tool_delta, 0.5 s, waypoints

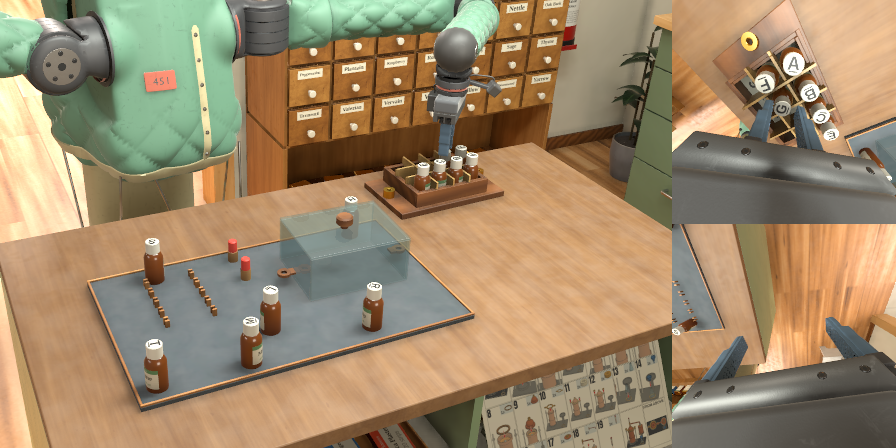R -577 577 1054, 0 100 0, -83 0 -56, 110. L 256 756 1659, 0 100 -1, -30 0 -95, 31. Base. Camera 861, 2 50 87, 100 -4 0

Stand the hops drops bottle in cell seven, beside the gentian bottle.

R501500501 L472560449500500507509 B500500500
